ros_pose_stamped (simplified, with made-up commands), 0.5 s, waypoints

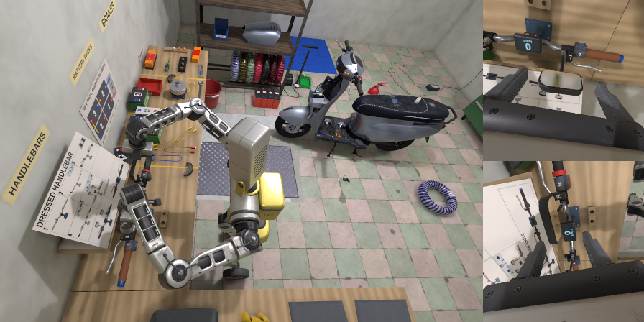R 515 -116 411, 18 9 -98, -98 -4 -19, 60. L 501 121 391, 25 0 -97, 7 100 2, 110. Base. Camera 192 470 1353, -12 -54 -83, -99 3 12
right_pose: {position: {x: 0.5149, y: -0.1157, z: 0.4110}, orientation: {x: -0.720, y: 0.687, z: -0.037, w: 0.095}}
right_gripper: {position: 0.0602}
left_pose: {position: {x: 0.5014, y: 0.1211, z: 0.3908}, orientation: {x: 0.037, y: 0.991, z: 0.005, w: 0.125}}
left_gripper: {position: 0.1100}
base: {forward: 0.0000, left: 0.0000, turn_left: 0.000}

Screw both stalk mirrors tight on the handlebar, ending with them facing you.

right_pose: {position: {x: 0.4384, y: -0.1253, z: 0.4202}, orientation: {x: -0.689, y: 0.713, z: -0.091, w: 0.095}}
left_pose: {position: {x: 0.4435, y: 0.1201, z: 0.3926}, orientation: {x: 0.034, y: 0.966, z: 0.009, w: 0.255}}
